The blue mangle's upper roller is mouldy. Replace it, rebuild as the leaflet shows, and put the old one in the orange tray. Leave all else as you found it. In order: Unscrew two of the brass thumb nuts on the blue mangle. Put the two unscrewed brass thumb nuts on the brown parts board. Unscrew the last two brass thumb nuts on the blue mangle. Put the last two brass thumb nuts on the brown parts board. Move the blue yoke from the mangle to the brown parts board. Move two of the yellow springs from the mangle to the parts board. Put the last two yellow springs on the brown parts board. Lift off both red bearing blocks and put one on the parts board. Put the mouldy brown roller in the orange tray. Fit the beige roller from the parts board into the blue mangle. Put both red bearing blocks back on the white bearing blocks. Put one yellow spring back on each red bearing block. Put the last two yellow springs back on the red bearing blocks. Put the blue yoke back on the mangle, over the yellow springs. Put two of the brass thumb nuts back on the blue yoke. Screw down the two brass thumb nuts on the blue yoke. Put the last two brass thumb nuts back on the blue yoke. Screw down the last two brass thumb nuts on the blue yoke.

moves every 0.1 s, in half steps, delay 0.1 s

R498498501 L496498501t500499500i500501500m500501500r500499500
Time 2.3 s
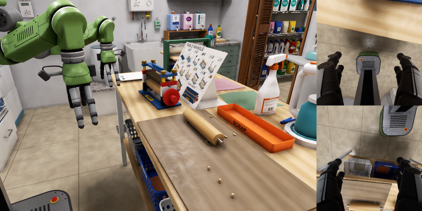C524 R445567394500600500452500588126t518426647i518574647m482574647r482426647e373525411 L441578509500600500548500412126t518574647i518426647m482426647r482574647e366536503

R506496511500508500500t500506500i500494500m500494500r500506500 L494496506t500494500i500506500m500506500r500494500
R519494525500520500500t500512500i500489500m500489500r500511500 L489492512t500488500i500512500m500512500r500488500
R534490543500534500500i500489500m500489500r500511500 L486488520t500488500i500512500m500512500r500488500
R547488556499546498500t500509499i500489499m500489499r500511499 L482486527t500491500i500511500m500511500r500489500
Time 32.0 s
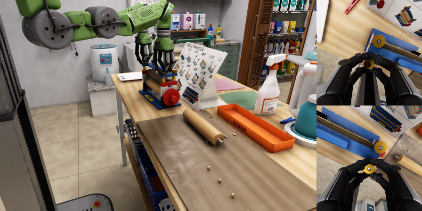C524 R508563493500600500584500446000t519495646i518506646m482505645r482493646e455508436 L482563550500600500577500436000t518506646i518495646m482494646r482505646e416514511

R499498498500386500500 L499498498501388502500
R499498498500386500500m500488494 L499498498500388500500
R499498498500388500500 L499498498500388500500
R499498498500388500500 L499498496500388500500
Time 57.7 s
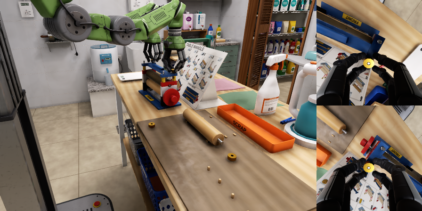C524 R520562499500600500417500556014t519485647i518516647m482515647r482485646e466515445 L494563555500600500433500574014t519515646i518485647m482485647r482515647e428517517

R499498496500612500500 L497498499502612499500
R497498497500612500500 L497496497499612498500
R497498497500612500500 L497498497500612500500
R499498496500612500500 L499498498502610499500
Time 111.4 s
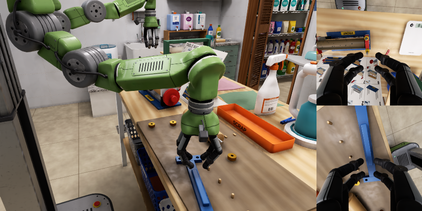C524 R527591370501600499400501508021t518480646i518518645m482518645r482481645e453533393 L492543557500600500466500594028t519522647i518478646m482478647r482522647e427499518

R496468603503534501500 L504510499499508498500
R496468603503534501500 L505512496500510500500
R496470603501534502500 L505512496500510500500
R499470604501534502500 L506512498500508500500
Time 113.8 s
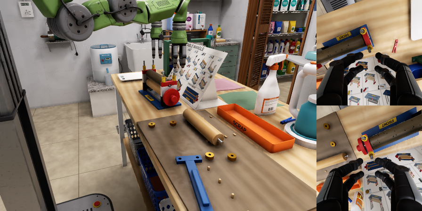C524 R525557498499600499496501600027t518478647i518522646m482522646r482478646e469496445 L499557555500600500497500600028t519522647i518478646m482478647r482522647e432504518

hold
hold
hold
hold
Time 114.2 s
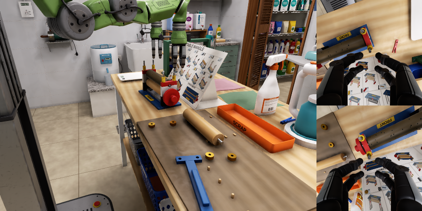C524 R525557499500600500497500600027t518478647i518522646m482522646r482478646e469496445 L499557555500600500497500600028t519522647i518478646m482478647r482522647e432504518

hold
R501498496
hold
R498498494
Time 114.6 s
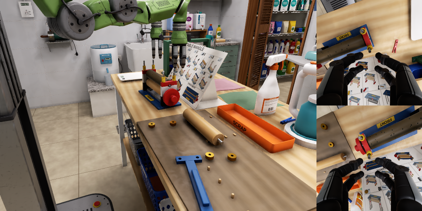C524 R525557498500600500497500600027t518478647i518522646m482522646r482478646e469496445 L499557555500600500497500600028t519522647i518478646m482478647r482522647e432504518

hold
hold
R497510499 L495510498
R497522499499502498500e501522502 L493522498e501504502
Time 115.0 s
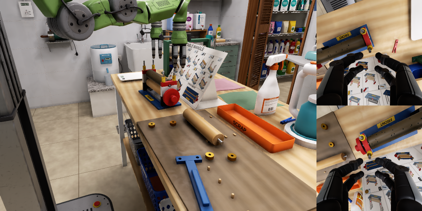C524 R525557498500600500497500600027t518478647i518522646m482522646r482478646e469496445 L499557555500600500497500600028t519522647i518478646m482478647r482522647e432504518

R497530497 L493530498
R497534497 L496534499
R499538498502500499500 L497538499
R499542496 L499540496
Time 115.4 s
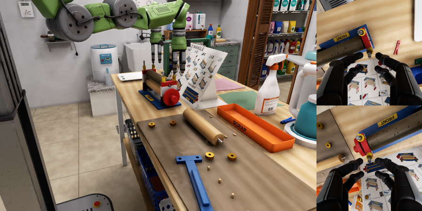C524 R525564498500600500498500600027t518478647i518522646m482522646r482478646e468501445 L499564556499600500497500600028t519522647i518478646m482478647r482522647e431507518

R499538496 L499536496
R497528497 L499530496501500497500
R497516497 L499516498
Re505524502
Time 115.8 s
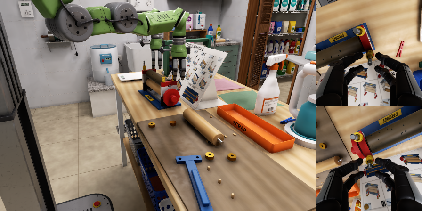C524 R525572498500600500497500600027t518478647i518522646m482522646r482478646e468504445 L499572555500600500497500600028t519522647i518478646m482478647r482522647e431511518

hold
Rt500503500i500498500m500498500r500502500 L497498497t500497500i500502500m500503500r500497500
Rt500505500i500496500m500496500r500504500 Lt500495500i500504500m500505500r500495500
Rt500505500e506510504 Lt500495500m500505500
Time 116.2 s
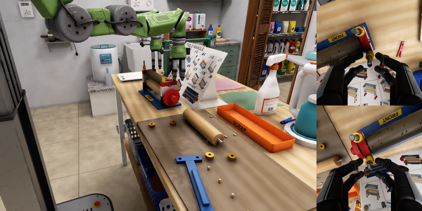C524 R525572498501600500497500600025t518480647i518521646m482521646r482479646e468506444 L499572555500600500497500600026t519520647i518479646m482479647r482521647e431512518

Rt500505500i500496500m500496500r500504500 Lt500495500i500504500m500505500r500495500
Rt500505500i500496500m500496500r500504500 Lt500495500i500504500m500505500r500495500
Rt500505500i500496500m500496500r500504500 Lt500495500i500504500m500505500r500495500
Rt500505500i500496500m500496500r500504500 Lt500499500i500504500m500505500r500495500
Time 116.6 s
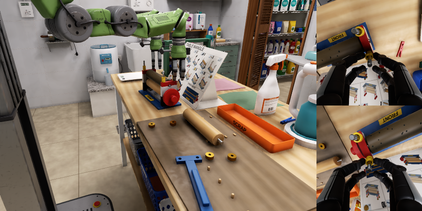C524 R525572498501600500497500600015t518486647i518517646m482517646r482484646e468507444 L499572556500600500497500600015t519514647i518483646m482485647r482515647e431512518

Rt500499500i500501500m500496500r500504500 Li500499500m500505500r500495500
Rm500496501r500504501 Li500499500m500505500r500495500
Rt500499499m500496500r500504500 Lm500505500r500495500
Rm500495500r500505500 Lm500505500r500495500
